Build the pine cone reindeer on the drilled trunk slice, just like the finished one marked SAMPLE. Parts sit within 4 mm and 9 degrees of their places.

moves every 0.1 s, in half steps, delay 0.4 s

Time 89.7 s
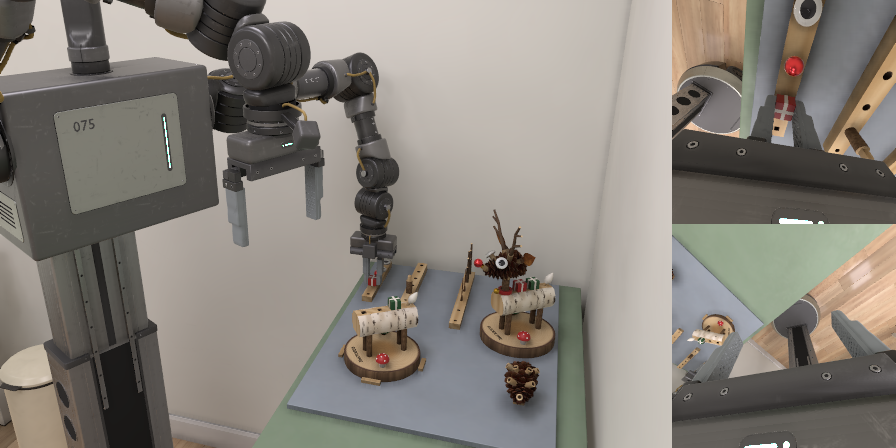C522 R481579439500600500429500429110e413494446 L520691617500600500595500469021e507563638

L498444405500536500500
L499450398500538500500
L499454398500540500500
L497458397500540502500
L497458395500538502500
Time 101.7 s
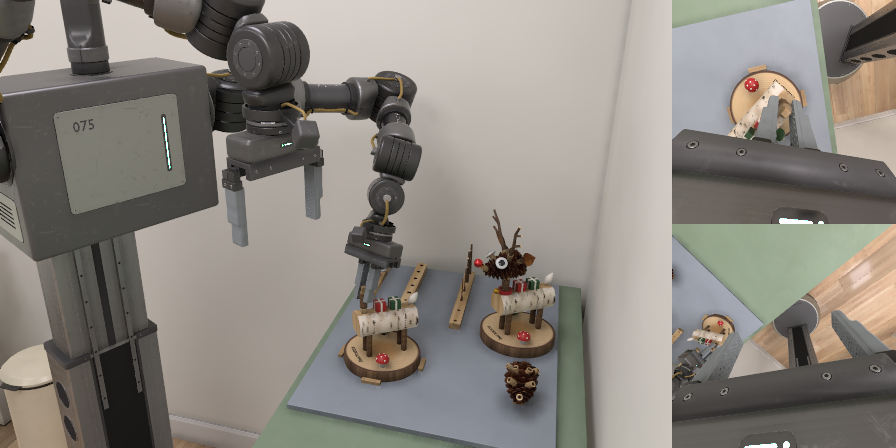C522 R481579439500600500429500429110e412494446 L511661537479595477427500569015e529573609

L498508500
hold
hold
hold
hold
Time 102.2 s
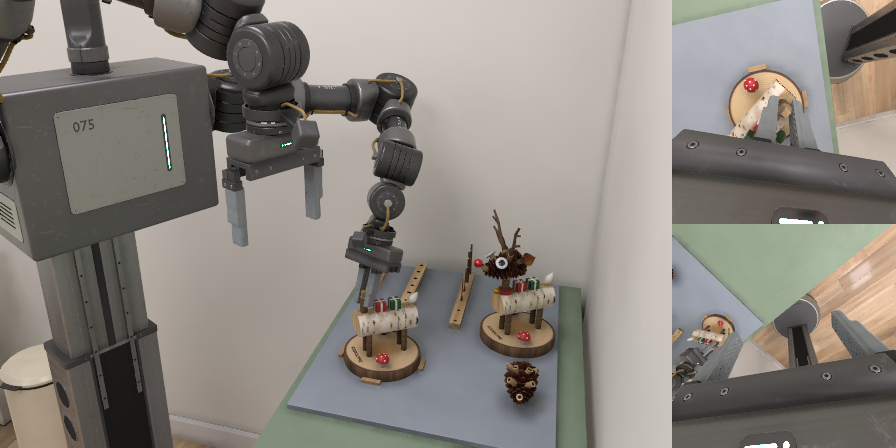C522 R481579439500600500429500429110e412494446 L511663537479595477427500569015e529574609

L500502500500500500525
hold
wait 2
L500498500
L500488500
L500474500
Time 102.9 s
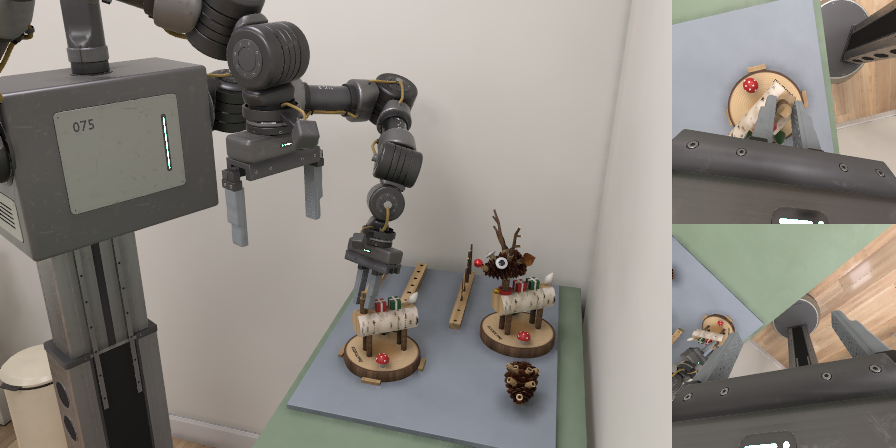C522 R481579439500600500429500429110e412494446 L511664537479595477427500569034e529574609

L500458500
L498444500
L498442500
L498446500
L500458500
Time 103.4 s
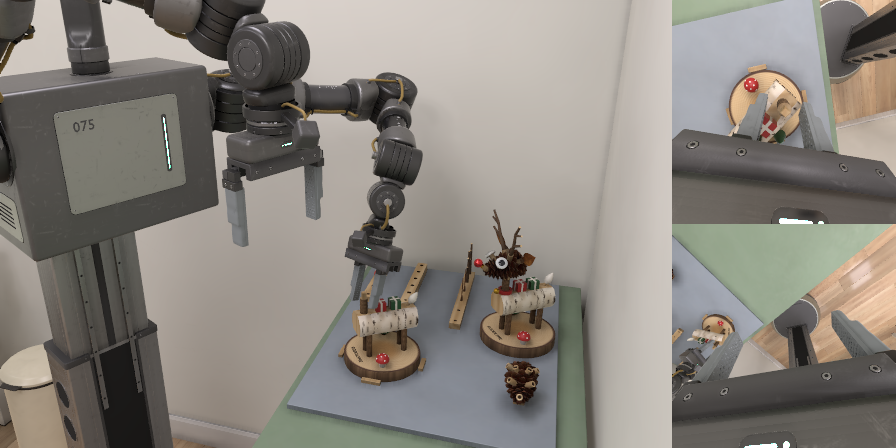C522 R481579439500600500429500429110e412494446 L511661537479595477427500569040e529572610

L502472500
L500486500
hold
hold
hold
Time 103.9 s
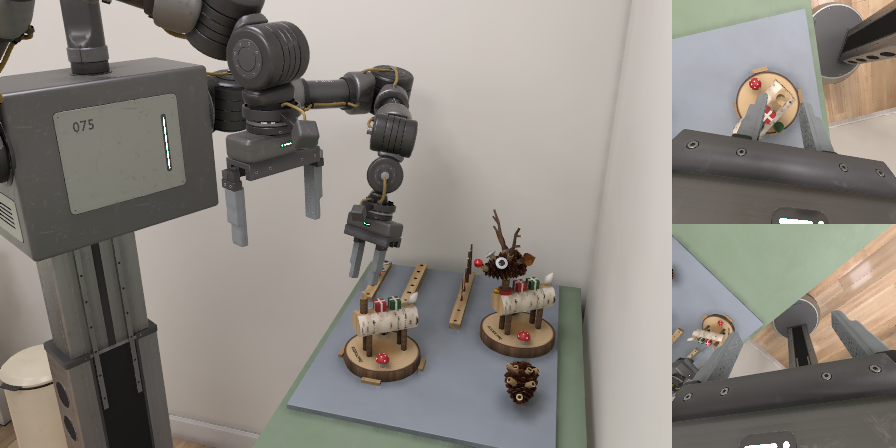C522 R481579439500600500429500429110e412494446 L511648537479595477427500569040e528568612

B500500499
B500500493
B500500485
B500500474
R496500496 L498500496 B500500465
B500500456
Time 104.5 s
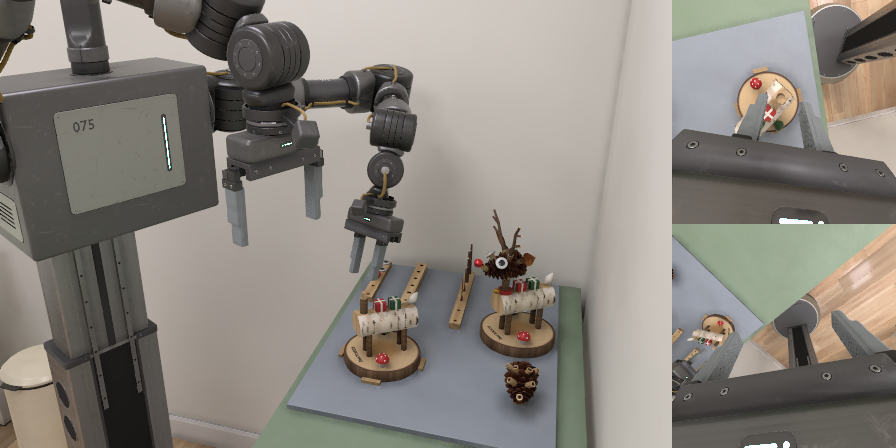C522 R481579439500600500429500430110e412494446 L511647537479595477427500569040e529568611

B500500448
R498500498 L498498498 B500500441
L498498498 B500500434
B500500429
B500500423
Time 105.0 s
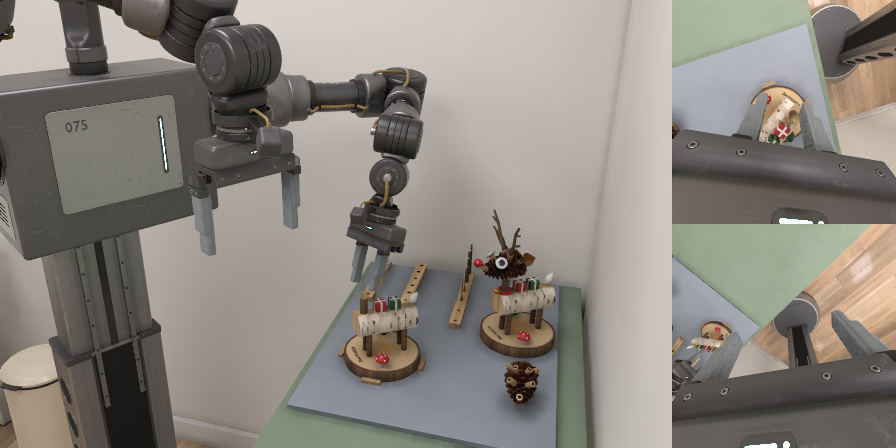C522 R469579429500600500421500438110e400494444 L511647523476595480436500577040e538568592

R496500498 L498500498 B501500419
B501500416
B500500415
B500500414
B500500414
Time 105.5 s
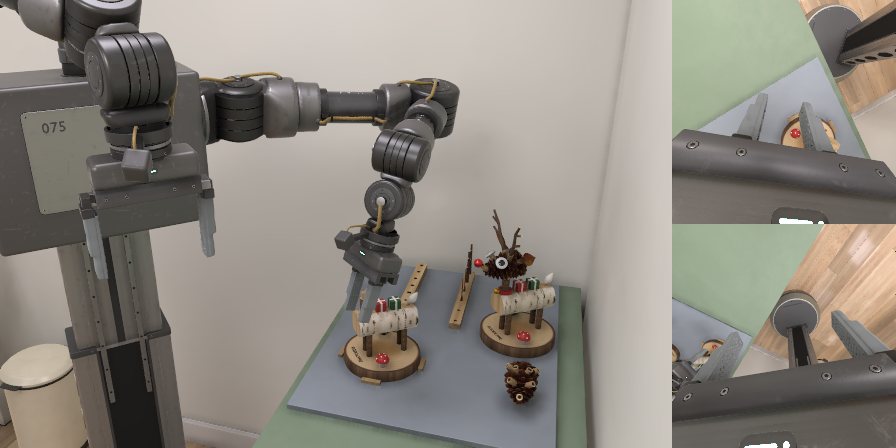C522 R441579412500600500409500460110e377494443 L505647492472595486457500590040e548568551

B501500415
B501500418
B501500419
B500500424
B500500430
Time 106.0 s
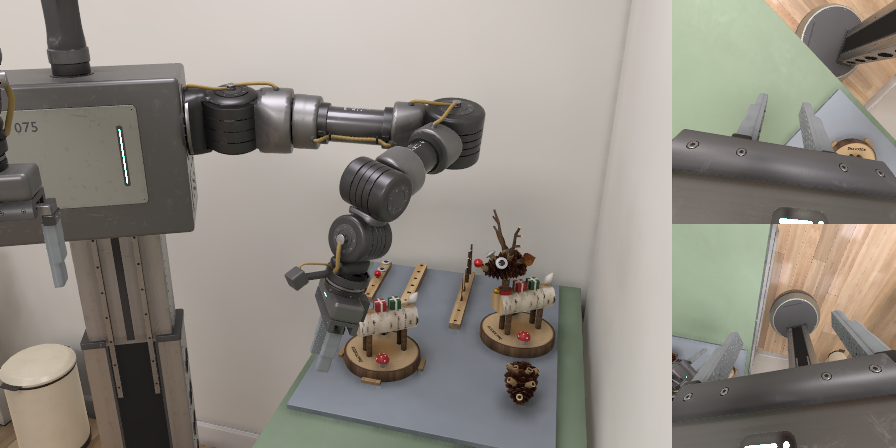C522 R402579401500600500401500489110e351494450 L487647458469595496486500599040e546568501

B500500437
R502498504 B500500443
L502500502 B500500451
B501500459
R502500500 B501500469
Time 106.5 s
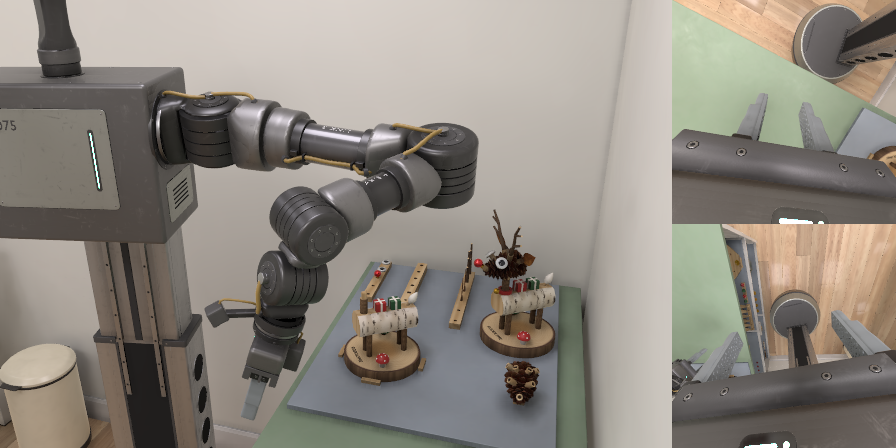C522 R366579401500600500401500516110e330494463 L463647434469595504513500599040e533568461

L502500500 B500500479
R504500500 B500500488
L504498504 B497500496
R504498500 B487500500
L502500502 B472500501
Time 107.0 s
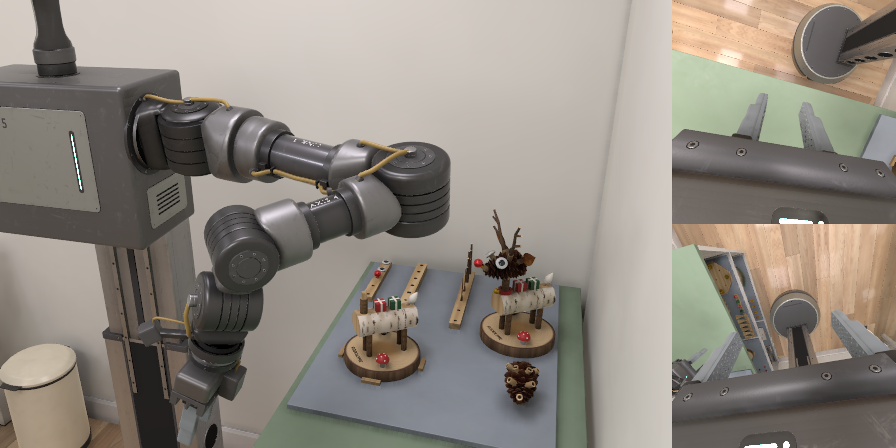C522 R347579406500600500405500531110e322494471 L448647424470595509528500596040e522568442

B457500502
B446500503
B440500503
B439500503
B443500502
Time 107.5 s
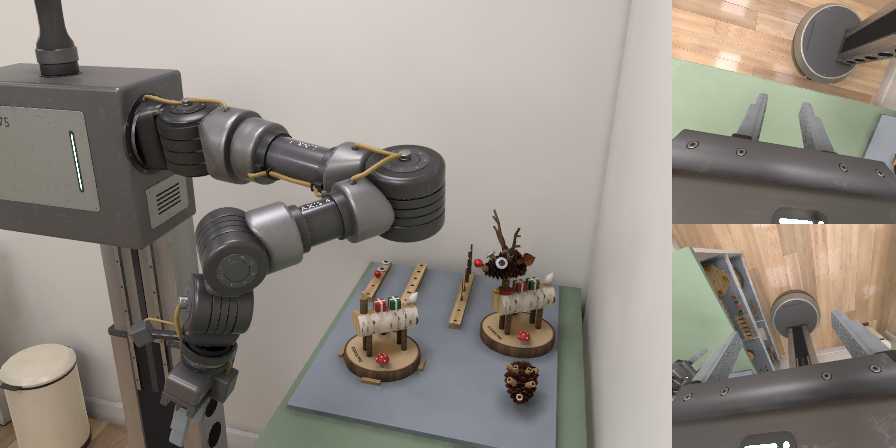C522 R347580412500600501406500533110e325494481 L448648428470595510530499595040e524568450

B453500501
B466500501
B482500500
B494500503
B500500509
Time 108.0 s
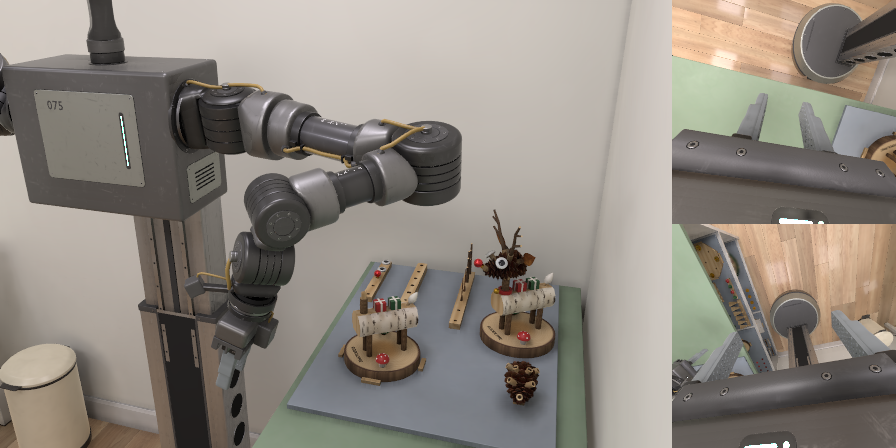C522 R358579443500600500405500532110e334494508 L459647459470595509529501596040e534568478

B501500520
R502502498 L502500498 B500500531
R507498507 L506498505500498500500 B500500543
B500500553
R506496505 B500500563
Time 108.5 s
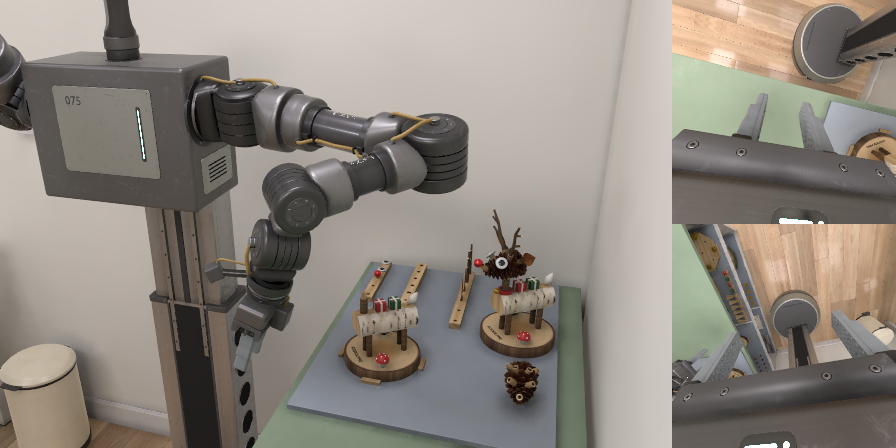C522 R362579447500600500405500530110e338494511 L463647466470595508527500596040e538568487

L502500500 B500500570
B500500575
L500500502 B500500579
B500500582
B500500585
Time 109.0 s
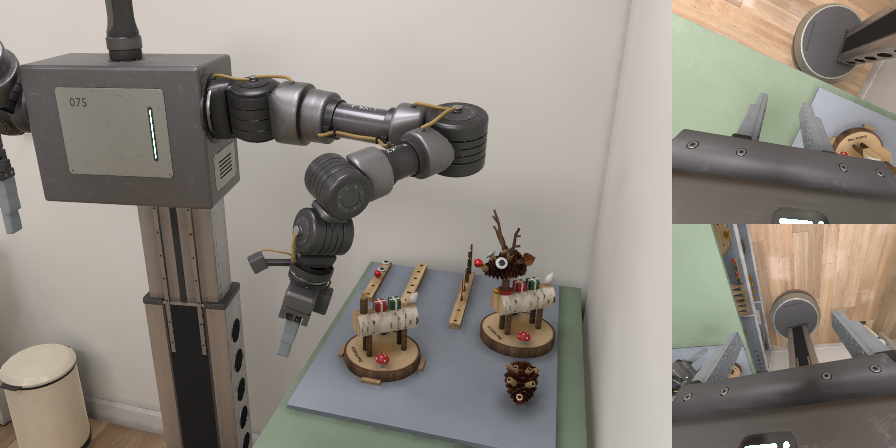C522 R386579443500600500401500513110e352494499 L482647479469595503509500600040e553568515

B500500584
B499500581
B499500579
R498500500 B500500573
B500500568
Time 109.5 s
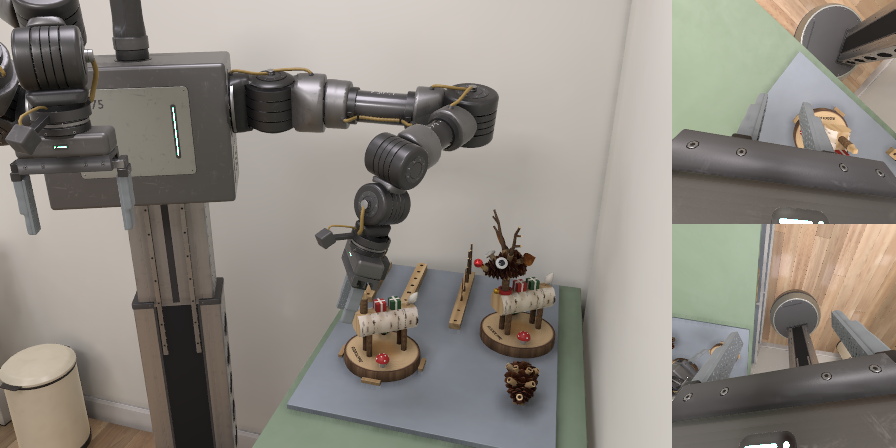C522 R424579443500600500401500484110e375494488 L506647506469595494480500598040e563568562

R498500500 B500500560
B500500550
R496500498 L498500498 B500500541
B500500530
L498498496 B500500518
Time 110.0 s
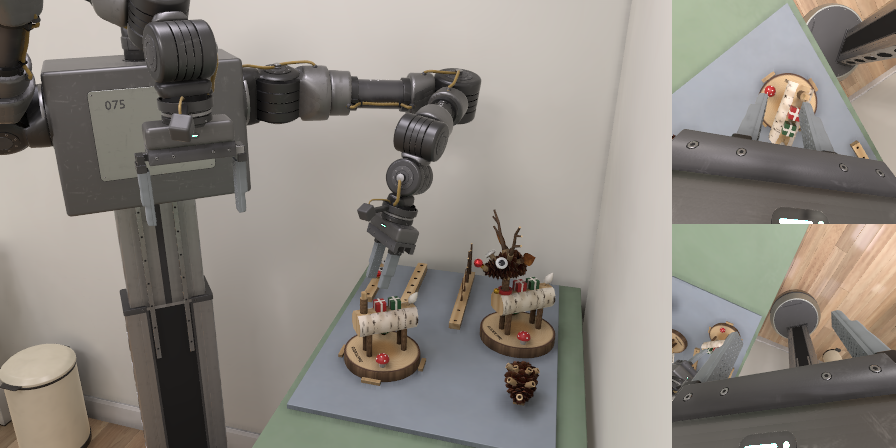C522 R458579454500600500409500458110e397494484 L519647536472595486455500589040e561568603

R496500498 L498498496 B500500507
hold
R496500498
hold
hold
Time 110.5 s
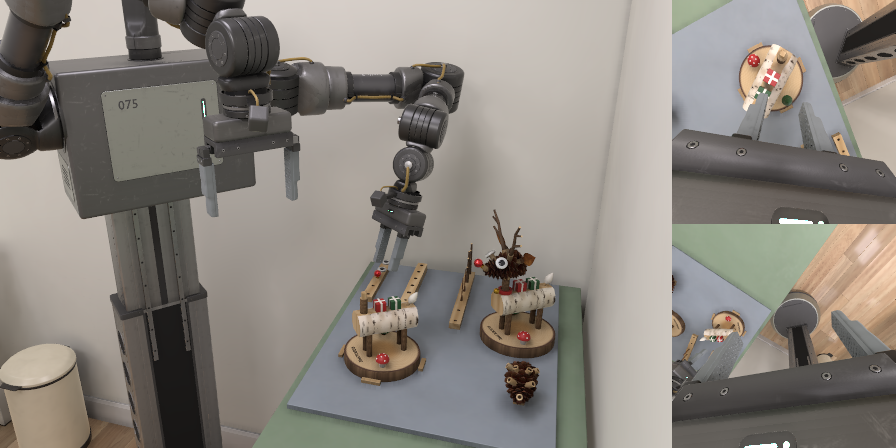C522 R471579461500600500414500448110e406494484 L523647549474595483445500584040e557568618

hold
L523498488500498500500
L549496472502496500500
L576492457504492498500
L593488452506486499500
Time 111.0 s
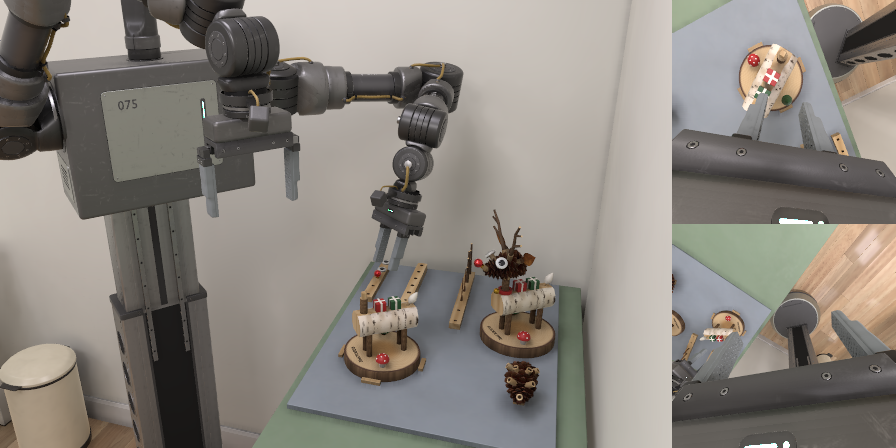C522 R470579461500600500414500448110e405494484 L523647549474595483445500584040e557568618

L605482451506478497500
L610476458508470497500e512482453
L609470466512462495500e508468451
L609466470515454493500e507456446
L609462472515442491500e505452448
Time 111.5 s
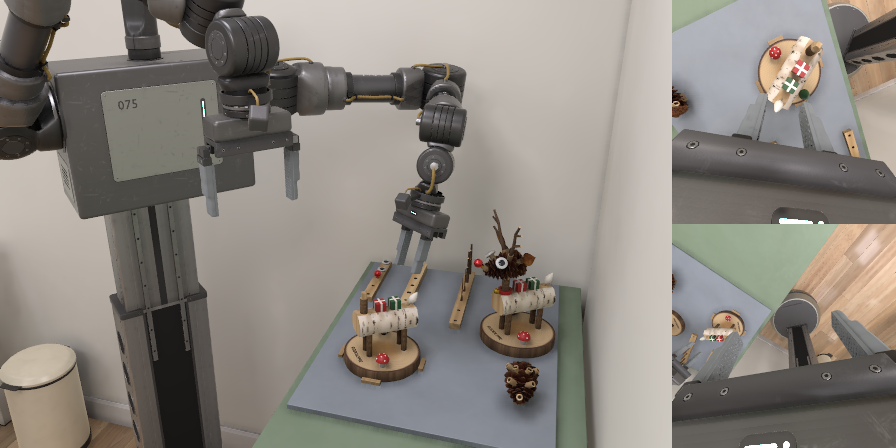C522 R470579461500600500414500448110e405494484 L539645540475596484439498579040e559568610

L607460475515434489500e501442446
L598462485515428489500e498442452
L587464492513424487500e496444457
L576466501511422487500e495456467
L570470506509422485500e496472476
